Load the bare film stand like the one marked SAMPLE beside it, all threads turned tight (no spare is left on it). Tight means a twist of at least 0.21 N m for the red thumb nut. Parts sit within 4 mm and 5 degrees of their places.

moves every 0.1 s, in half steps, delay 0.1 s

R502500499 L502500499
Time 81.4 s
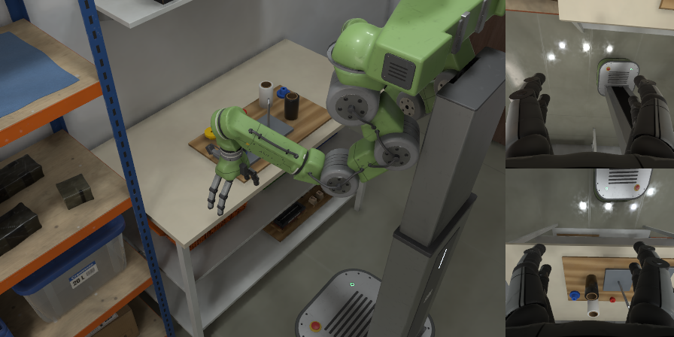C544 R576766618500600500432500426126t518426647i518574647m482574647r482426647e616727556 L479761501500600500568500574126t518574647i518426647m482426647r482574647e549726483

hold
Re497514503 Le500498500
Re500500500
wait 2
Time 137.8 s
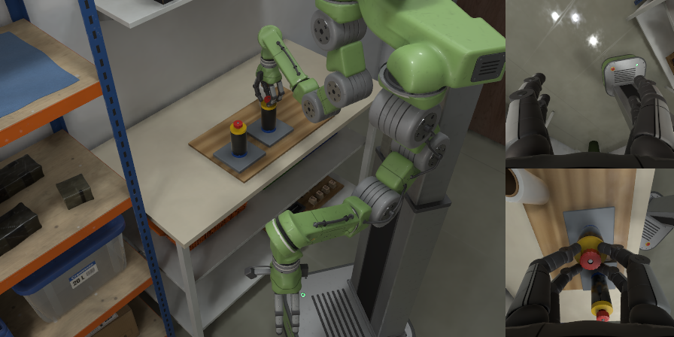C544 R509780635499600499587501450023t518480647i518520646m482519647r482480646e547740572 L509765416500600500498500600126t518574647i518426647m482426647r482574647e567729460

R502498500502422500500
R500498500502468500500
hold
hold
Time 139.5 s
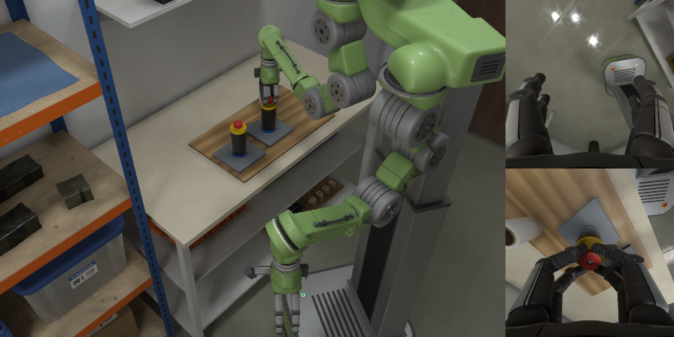C544 R509780635499600499495499400005t519490645i518511645m482512646r482489645e548734570 L510765416500600500498500600126t518574647i518426647m482426647r482574647e567729460

R500498500498622500500m500489496r500508497
R500498500498620501500t500506498i500493498m500491497r500506498
R500498500500620500500t500504499i500496499m500494498r500503499
R500498500498620500500t500503499i500497499m500496499r500502500
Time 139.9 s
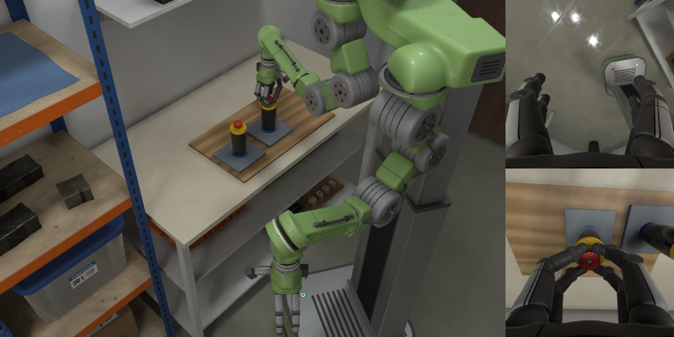C544 R509780635499600500414499450005t519490646i518511646m482511646r482489645e548730570 L510765416500600500498500600126t518574647i518426647m482426647r482574647e567729460

R500498500498622501500t499502499i500499499m500497499r500501500
R500498500500622502500t499501499m500498499r500501500
R500500500500620500500i500501500m500499500r500499500
R500500500498620500500
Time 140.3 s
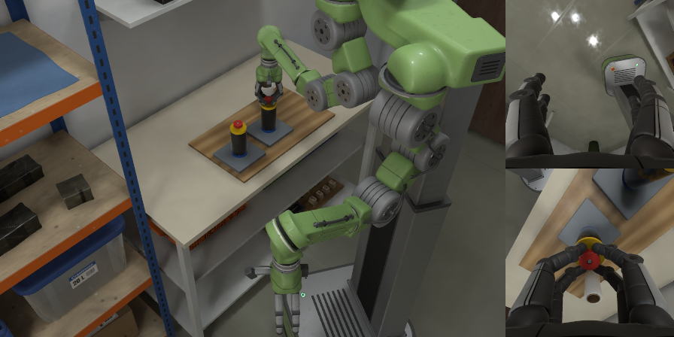C544 R509780635499600500406499535007t518488646i518511645m482512646r482487646e549725569 L510765416500600500498500600126t518574647i518426647m482426647r482574647e567729460

R500500500498620501500t500502500
R502500500498622501500
R502500500498622500500t500503499i500499500m500498499r500501500
R500500500498620500500
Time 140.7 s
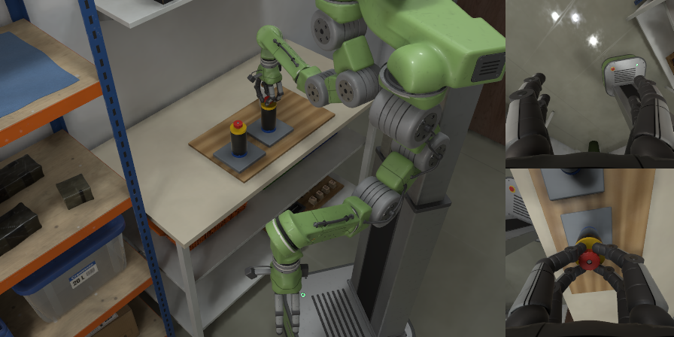C544 R509780635499600500467500594007t519488647i518512646m482512647r482487646e548720569 L510765416500600500498500600126t518574647i518426647m482426647r482574647e567729460

R500500500500620500500t500502499i500500501m500499499r500500501
R500500500500620500500
R500500500500622502500
R500500500498622501500m500499500r500499500
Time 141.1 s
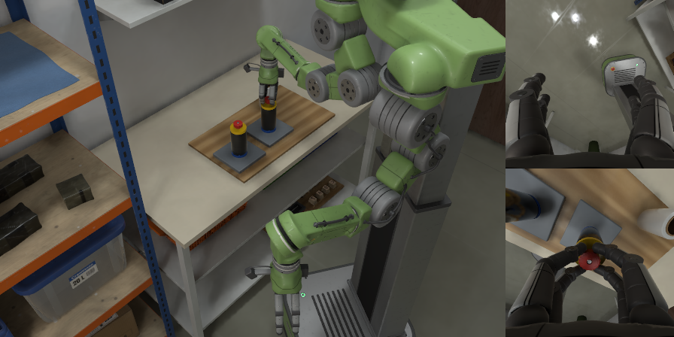C544 R509780635499600500542500591007t519489647i518512646m482513646r482487646e549716569 L510765416500600500498500600126t518574647i518426647m482426647r482574647e567729460

R500500500498620500500t500501500
R500500500498620500500
R500500500500614500500
R502500500500572500500
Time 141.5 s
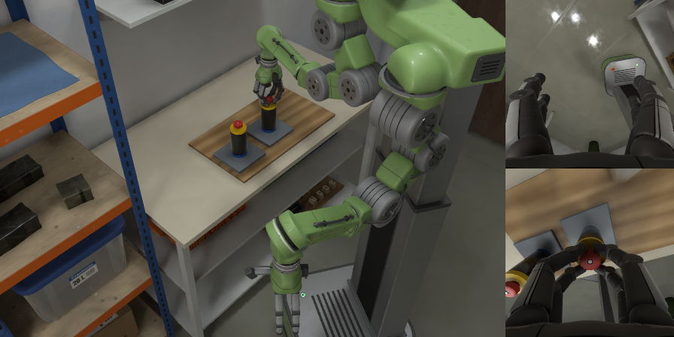C544 R509780635499600500599501517007t519489647i518512647m482513647r482487646e549717569 L510765416500600500498500600126t518574647i518426647m482426647r482574647e567729460

R502500500500528500500
hold
hold
R500500500500496500500e500508500
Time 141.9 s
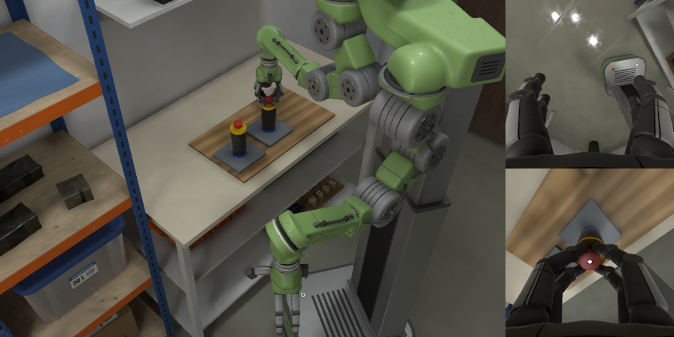C544 R509780635499600500600501504007t519489647i518512647m482513647r482487646e549717569 L510765416500600500498500600126t518574647i518426647m482426647r482574647e567729460

R500500500500490500500t500501500m500499500e500516500 Le500500500
R500500500500474500500t500499500i500501500m500501500
R500500500500452500500t500498500m500502500r500498500
R502500500500420500500t500497500i500502500m500503500r500498500
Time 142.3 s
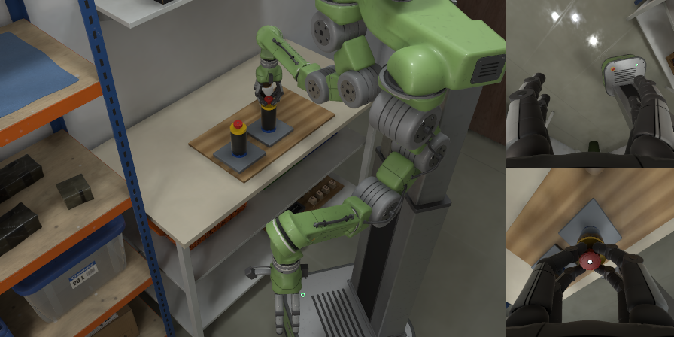C544 R509780635499600500597501524009t519488647i518513647m482514647r482486646e549719569 L510765416500600500498500600126t518574647i518426647m482426647r482574647e567729460

R502500500502394500500t500497500i500503500m500504500r500497500
R502500500502382500500t500493500i500506500m500507500r500494500
R500500500500380500500r500495500
R502498500500380500500m500503500r500498500
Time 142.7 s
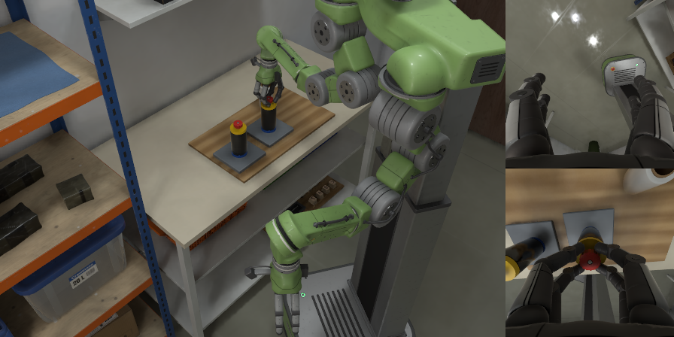C544 R509780635499600500550501587020t519482647i518518647m482519647r482481646e549722569 L509765416500600500498500600126t518574647i518426647m482426647r482574647e567729460

R502500500502380500500
R502500500502378500500m500499500
R502500499502378500500
R502498499500380500500
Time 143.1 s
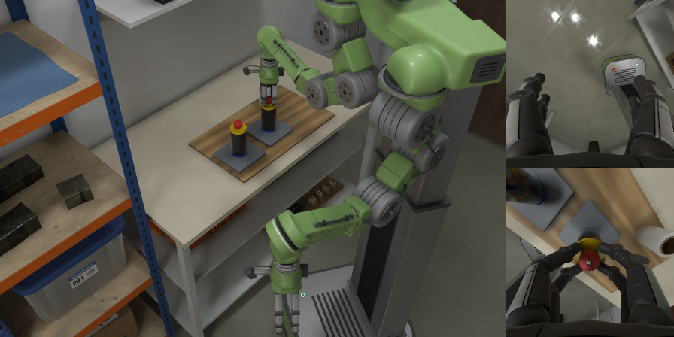C544 R509780635499600500465499594024t519480647i518520647m482520647r482481646e549726569 L509765416500600500498500600126t518574647i518426647m482426647r482574647e567729460

R502498500500380500500
R502500500502380500500
R502500500502380500500
R502500500502380500500
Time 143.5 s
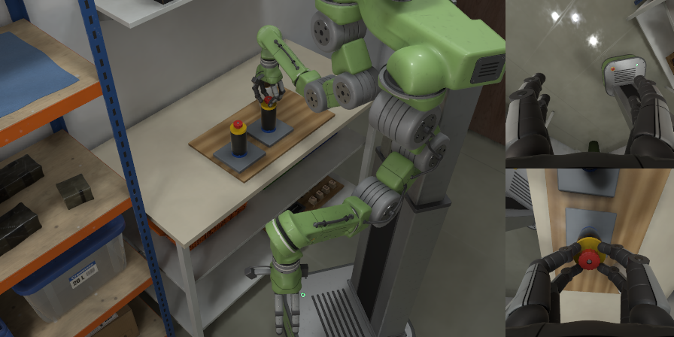C544 R509780635499600500410499543024t519480647i518520647m482519647r482481646e548729569 L509765416500600500498500600126t518574647i518426647m482426647r482574647e567729460

R500498500502378500500
R500500498502378500500
R502500500502380499500
R502500500502380499500
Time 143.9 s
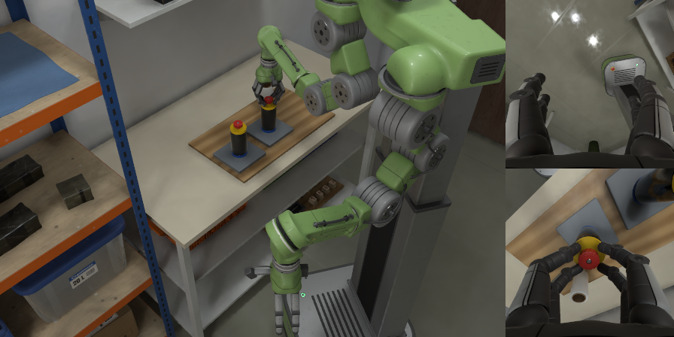C544 R509780635498600500410499457024t519480647i518520647m482519647r482481646e548732570 L509765416500600500498500600126t518574647i518426647m482426647r482574647e567729460

R502498500502380500500
R502498499500380500500
R502498500502380500500
R502500500502378500500
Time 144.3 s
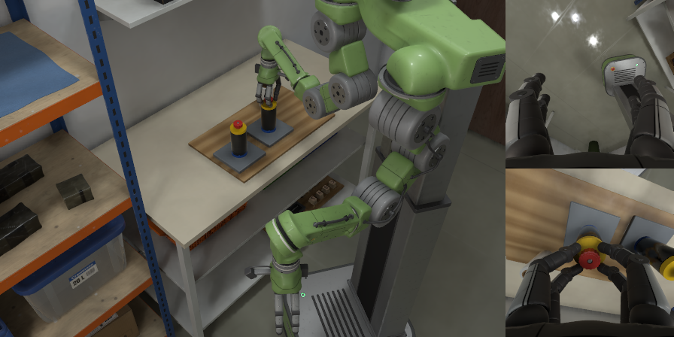C544 R509780635499600500486500401024t519480647i518520647m482519647r482481646e548736571 L509765416500600500498500600126t518574647i518426647m482426647r482574647e567729460

R502500500502378500500
R500500498502380499500
R500498498502380500500
R502498500502380500500
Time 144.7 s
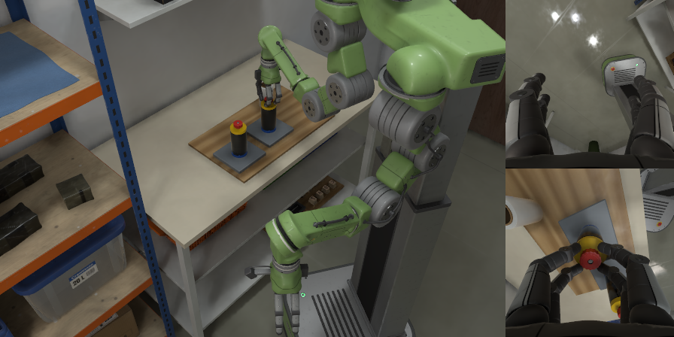C544 R509780635499600500567501426024t519480647i518520647m482519647r482481646e547739572 L509765416500600500498500600126t518574647i518426647m482426647r482574647e567729460

R502500500502388500500
R502500499500428500500
R502498499500472500500
hold
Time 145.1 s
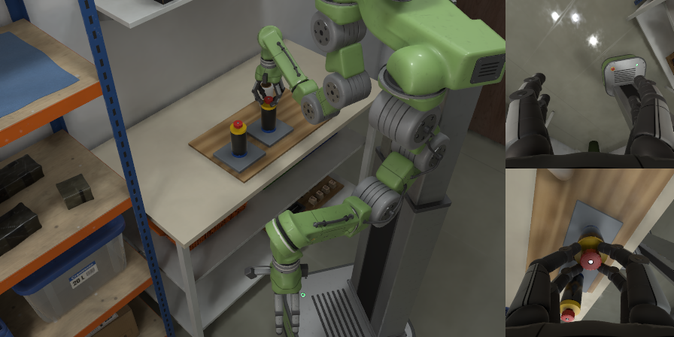C544 R509780635499600500596501471024t519480647i518520647m482519647r482481646e547741572 L509765416500600500498500600126t518574647i518426647m482426647r482574647e567729460

hold
R502500500500502500500t500503500i500496500m500497500r500502501
Rt500506500i500494500m500495500r500504501
R502500500500506500500m500495500r500504500
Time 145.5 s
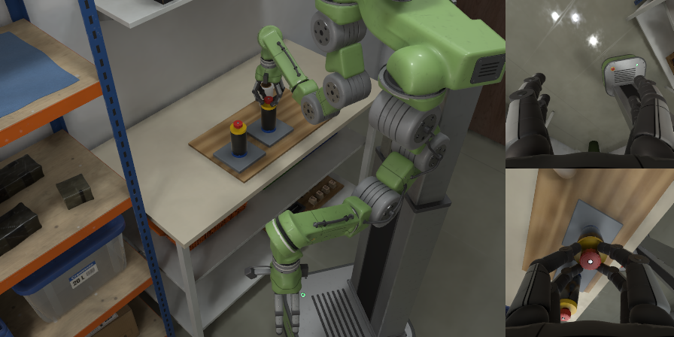C544 R509780635499600500596501470016t519484647i518516647m482516647r482483647e547741572 L509765416500600500498500600126t518574647i518426647m482426647r482574647e567729460

R502498500500512500500t500505500i500495500m500495500r500506500
R502498499500528500500t500506497i500490496m500491496r500510496
R500498498500548500500t500512494i500481491m500481491r500519491
R500500500500578500500t499500500i500499500m500498500r500501500
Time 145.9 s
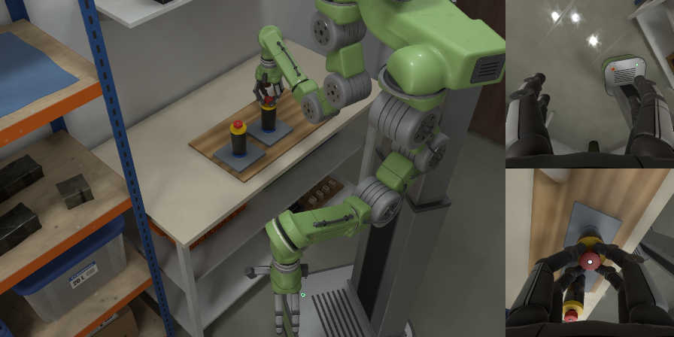C544 R509780635499600500588501452006t519489645i518511646m482512645r482488646e547740572 L509765416500600500498500600126t518574647i518426647m482426647r482574647e567729460

R500498500498600501500t500501501i500497500m500498500r500503500
R500496500498586501500t499505499i500490497m500490497r500509497
R500500498500558500500t500512495i500481491m500481492r500518492
R500500500500544500500t500510495i500484492m500485493r500515493
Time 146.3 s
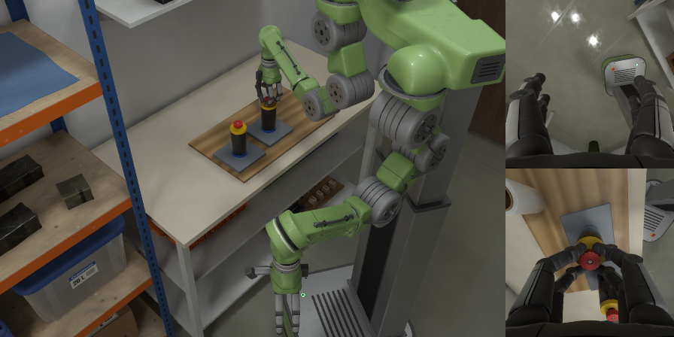C544 R509780635499600500543500410004t519490646i518510646m482511646r482489646e547737571 L510765416500600500498500600126t518574647i518426647m482426647r482574647e567729460

R500498500500540500500t500506498i500490496m500490496r500510496
R500498500500540500500t499503498i500493497m500494497r500506497
R500498500500540500500t499501499i500495498m500496498r500505498
R500498500500538500500i500496499m500497499r500504499
